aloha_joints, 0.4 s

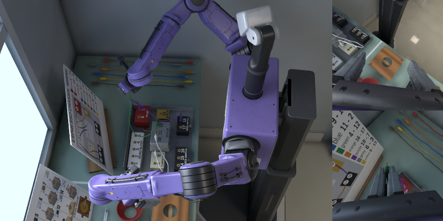R joints 133 18 50 105 69 81 85, 550 -115 222, 47 -28 -84, -51 -86 0, 10. L joints 156 34 -3 101 27 -115 69, 361 323 249, -59 -39 -71, -55 83 0, 94. Torso joints 702. Base. Camera 164 906 1624, 11 -55 -83, -99 -15 -3
[2.728, 0.597, -0.047, 1.759, 0.477, -2.005, 1.202, 1.00, 2.324, 0.314, 0.865, 1.833, 1.207, 1.410, 1.491, 0.11, 0.702, 0.000, 0.000, 0.000]

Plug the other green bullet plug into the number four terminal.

[2.727, 0.597, -0.047, 1.759, 0.478, -2.005, 1.203, 1.00, 2.183, 0.338, 1.013, 1.468, 1.622, 1.630, 1.208, 0.01, 0.702, 0.000, 0.000, 0.000]
